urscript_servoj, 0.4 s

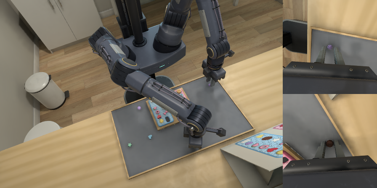R joints -13 80 28 35 -48 79 -27, 640 23 24, 0 -1 -100, 88 -48 0, 26. L joints -29 34 -40 117 2 33 89, 400 233 40, 0 0 -100, 99 10 0, 23. Torso joints 498. Base. Camera 880 -155 846, -57 5 -82, 31 94 -16
servoj([-0.2230, 1.4046, 0.4943, 0.6141, -0.8405, 1.3875, -0.4674]) # right
rq_move(195) # right
servoj([-0.5092, 0.5914, -0.7014, 2.0444, 0.0362, 0.5827, 1.5460]) # left
rq_move(201) # left
set_torso([0.498])
set_base([0.000, 0.000, 0.0000])

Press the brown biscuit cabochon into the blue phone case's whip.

servoj([-0.2217, 1.4045, 0.4954, 0.6147, -0.8387, 1.3851, -0.4685]) # right
rq_move(209) # right
set_base([0.000, 0.000, 0.0001])
